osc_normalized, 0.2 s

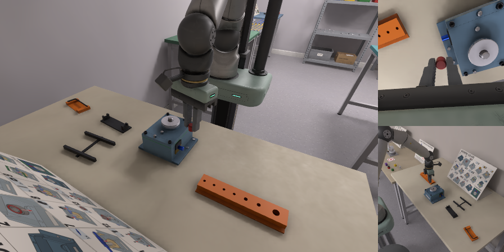R 528 96 114, 0 0 -100, -26 -97 0, 18. Base. Camera 919 285 421, -72 -37 -59, -47 88 4

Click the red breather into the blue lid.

[0.096, -0.285, 0.045, 0.000, 0.000, 0.000, 1.00, 0.000, 0.000, 0.000]
